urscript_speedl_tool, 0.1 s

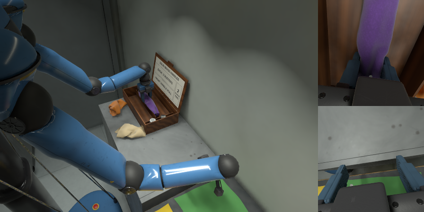R 159 753 475, -28 83 49, 88 2 47, 94. L -82 802 1016, 1 100 0, -89 1 -46, 40. Base. Camera 880, 0 65 76, 100 0 0

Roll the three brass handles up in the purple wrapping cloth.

speedl(in_tool([0.000, 0.000, 0.000, 0.00, 0.00, 0.00]), a=5) # right
rq_move(1) # right
speedl(in_tool([0.001, 0.072, 0.002, 0.00, 0.00, 0.00]), a=5) # left
rq_move(170) # left
set_base([0.000, 0.000, 0.00])
